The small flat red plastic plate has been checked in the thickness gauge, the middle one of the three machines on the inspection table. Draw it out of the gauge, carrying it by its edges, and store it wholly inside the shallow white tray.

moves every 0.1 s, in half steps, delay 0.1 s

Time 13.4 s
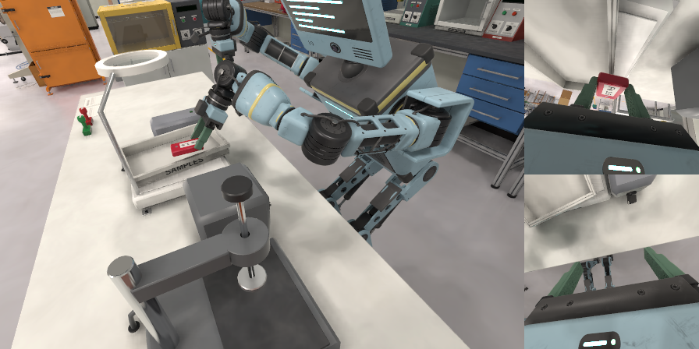C537 R463579499500600499460500592110e487560563 L442602429442579480533500405049e530586397

L471532572500516500500
L474544557
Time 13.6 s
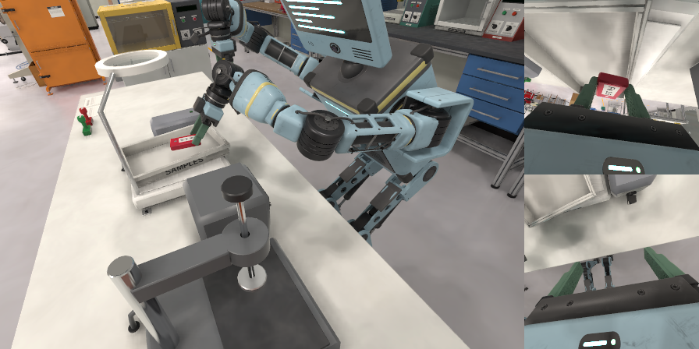C537 R463579499500600499460500592110e487560563 L439604437441579485525500403049e528587403

L479548542
L485538529499502502500
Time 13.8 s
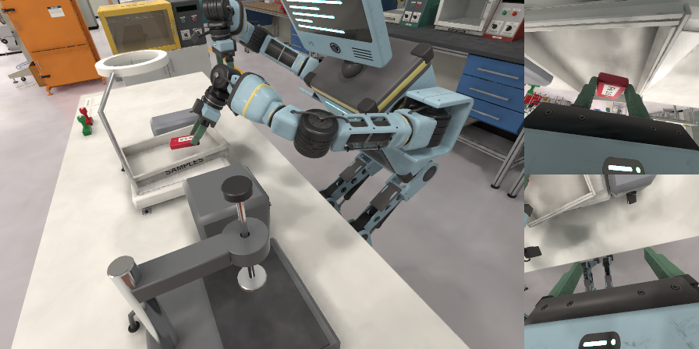C537 R463579499500600499460501592110e488560563 L435611444441579485524500403049e526590407

L493522514
hold
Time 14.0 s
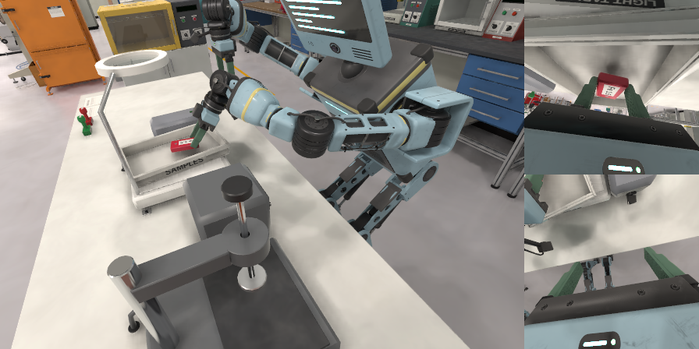C537 R463579499500600499460501592110e487560563 L434614446440579486523500403049e526591409

hold
hold
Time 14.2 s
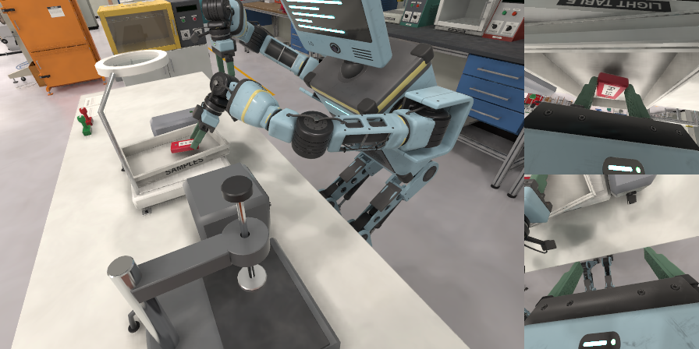C537 R463579499500600499460501592110e488560563 L434614446440579486523500403049e526591409

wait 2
L500504500
L500508500
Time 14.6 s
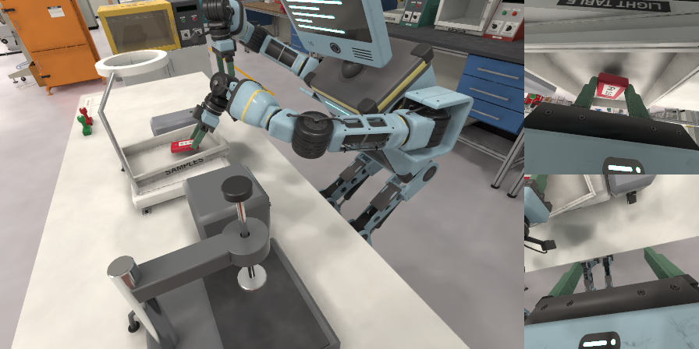C537 R463579499500600499460501592110e488560563 L434614446440579486523500403049e526591409

L500512500
L500510500
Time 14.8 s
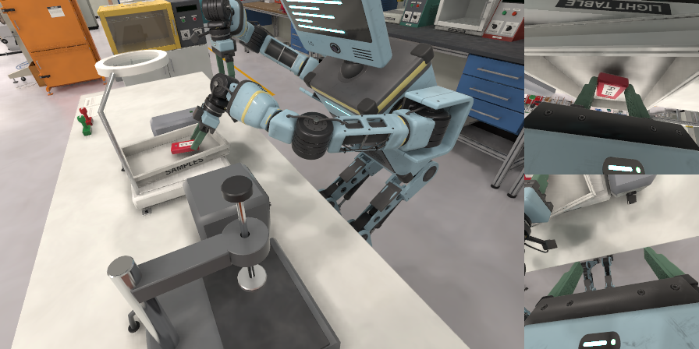C537 R463579499500600499460501592110e488560563 L434616446440579486523500403049e526592409

L500510500
L500512500
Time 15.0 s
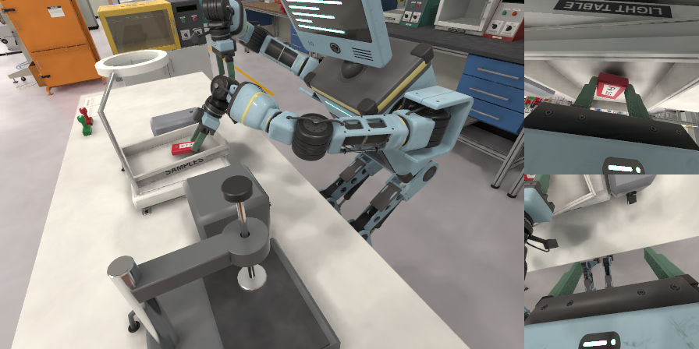C537 R463579499500600499460501592110e488560563 L434616446440579486523500403049e526593408

L500512500
L500512500
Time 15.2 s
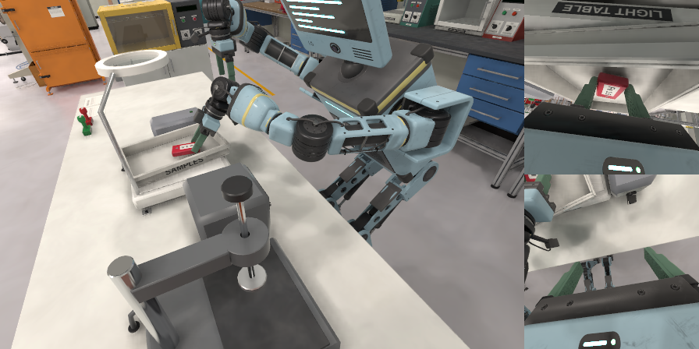C537 R463579499500600499460501592110e488560563 L434617446440579486523500403049e526594408

L500500500
hold
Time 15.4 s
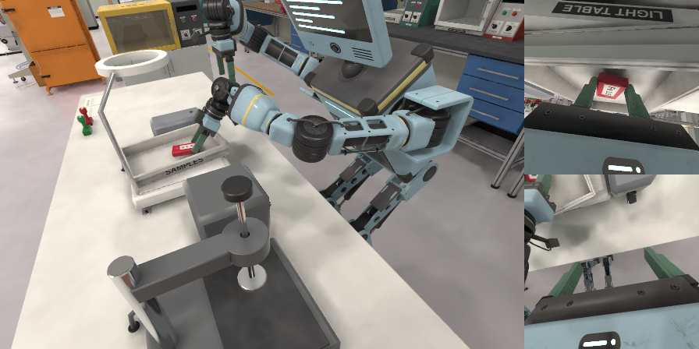C537 R463579499500600499460501592110e488560563 L434617446440579486523500403049e526594408

hold
hold
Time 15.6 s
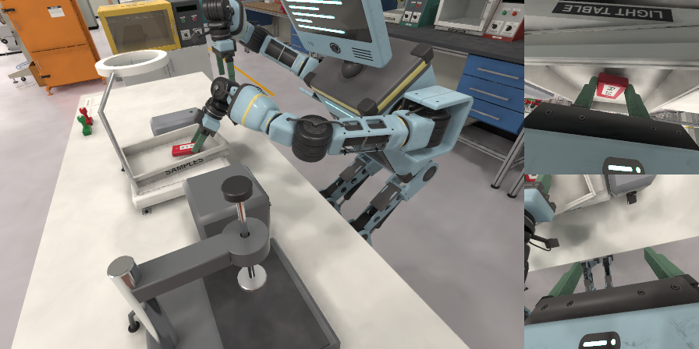C537 R463579499500600499460501592110e487560563 L434617446440579486523500403049e526593408

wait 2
L500500500500500500521
hold
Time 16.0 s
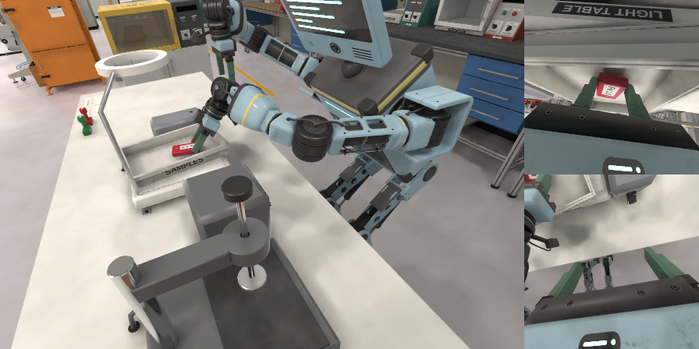C537 R463579499500600499460501592110e487560563 L434617446440579486523500403049e526594408

hold
hold
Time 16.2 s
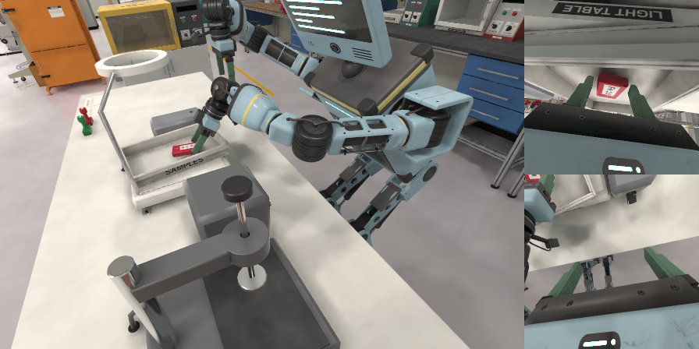C537 R463579499500600499460501592110e487560563 L434617446440579486523500403070e526594408

L500492500
L504472501
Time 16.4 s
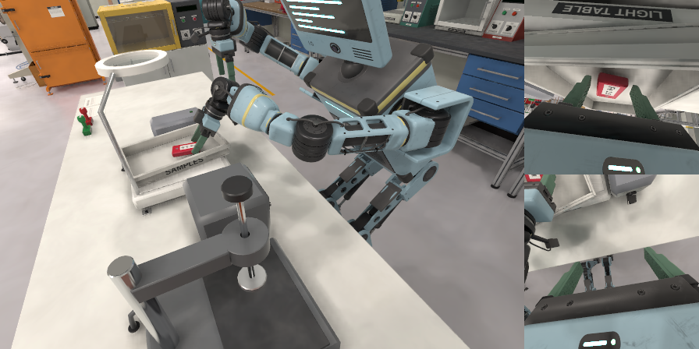C537 R463579499500600499460501592110e487560563 L434617446440579486523500403070e526593408

L511448502
L523430506
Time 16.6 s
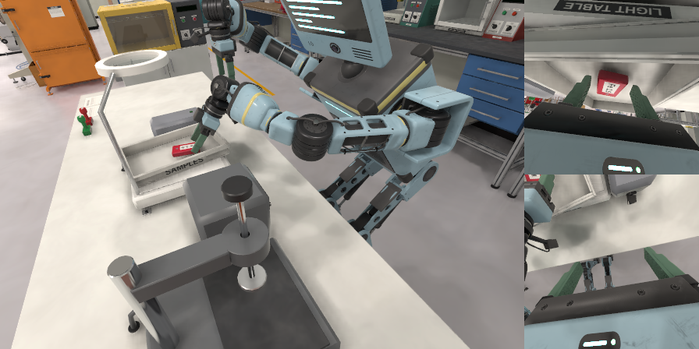C537 R463579499500600499460501592110e487560563 L435613446440579486523500403070e526591409

L533426508
L544428510
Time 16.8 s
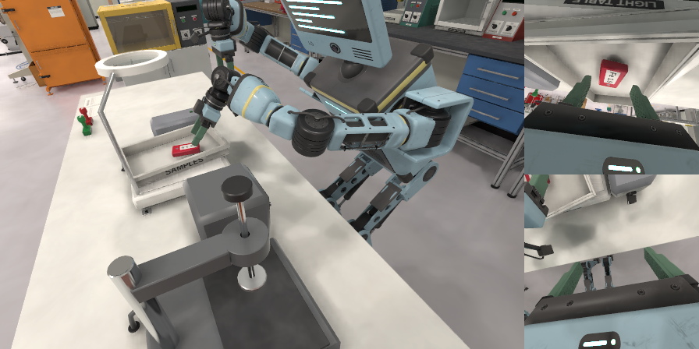C537 R463579499500600499460501592110e487560563 L438605447440579486523500403070e527587408

L550436512e507464486
L547448510e509470487
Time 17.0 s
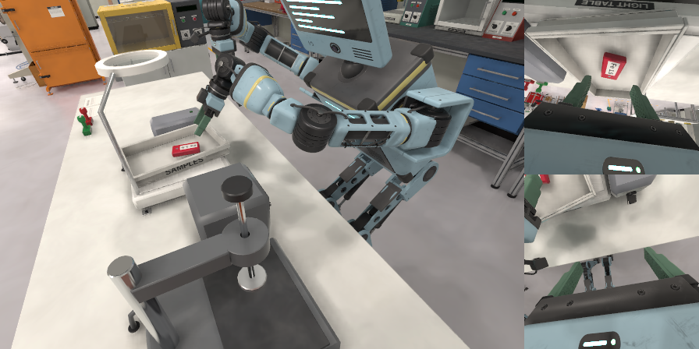C537 R463579499500600499460501592110e488560563 L443598448440579486523500403070e528583407

L536462507e506480492
L517484504e504490498
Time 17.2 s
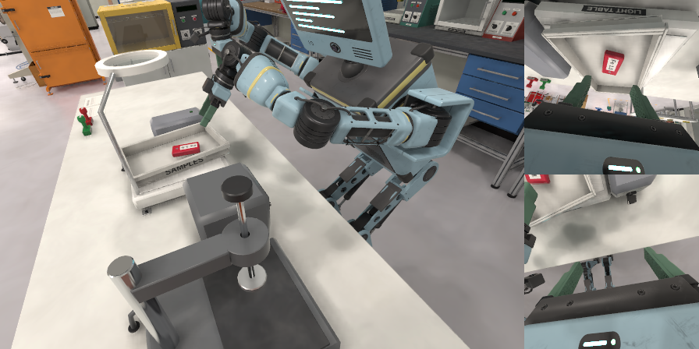C537 R463579499500600499460501592110e488560563 L448593449440579486523500403070e528581405

hold
hold
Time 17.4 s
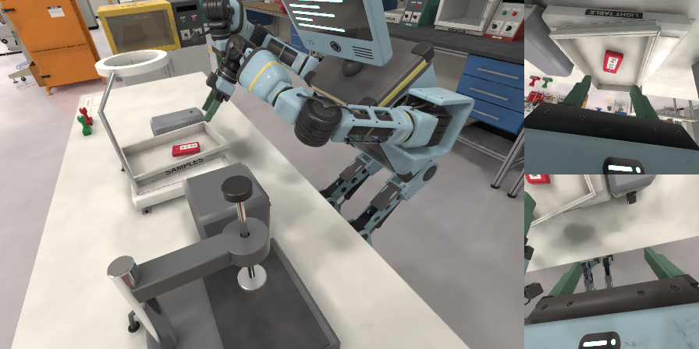C537 R463579499500600499461501592110e487561563 L449592449440579486523500403070e529580405

L500494500
hold
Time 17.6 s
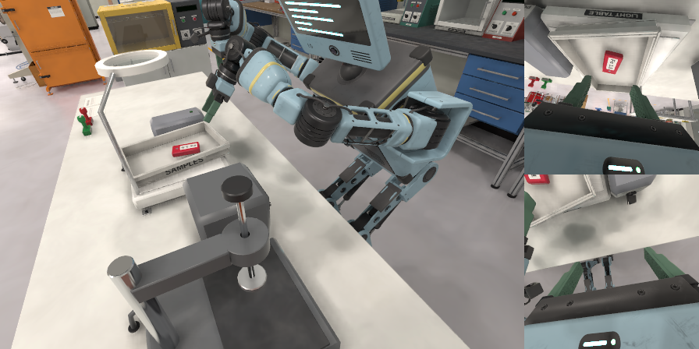C537 R463579499500600499460501592110e488561563 L449591449440579486523500403070e529580406

hold
hold
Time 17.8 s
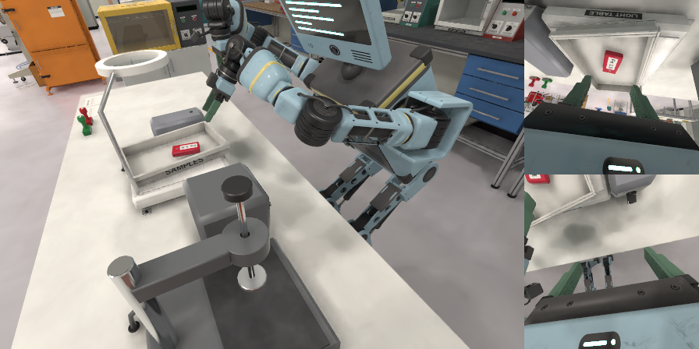C537 R463579499500600499460501592110e487561563 L449591449440579486523500403070e529580405

hold
hold
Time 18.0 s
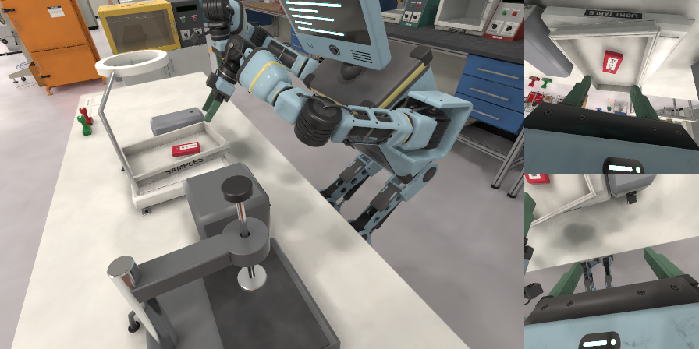C537 R463579499500600499460501592110e487561563 L449591449440579486523500403070e529580405

hold
hold
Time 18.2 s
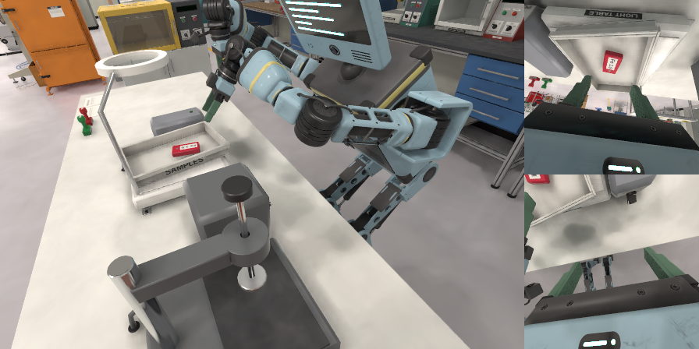C537 R463579499500600499460501592110e487561563 L449591449440579486523500403070e529580405

hold
hold
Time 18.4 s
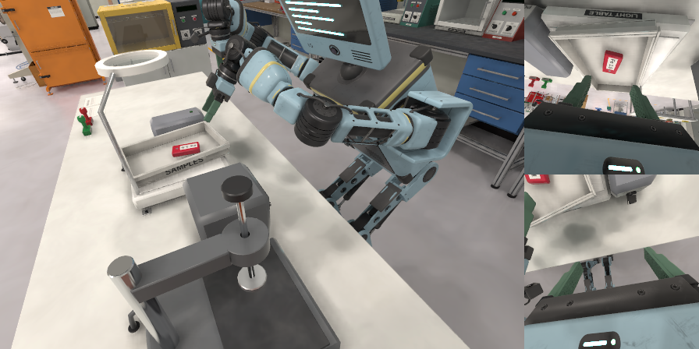C537 R463579499500600499460501592110e487561563 L449591449440579486523500403070e529580405

hold
hold
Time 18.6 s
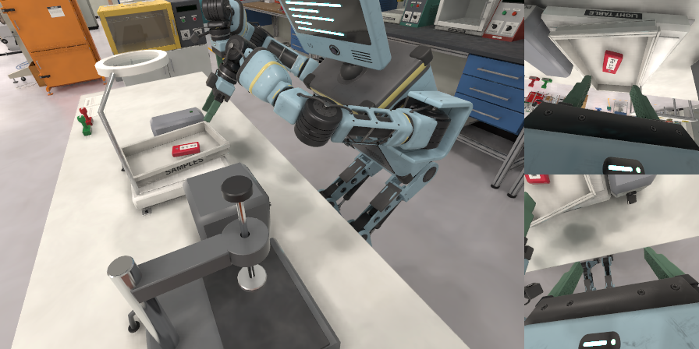C537 R463579499500600499460501592110e487561563 L449591449440579486523500403070e529580405

done
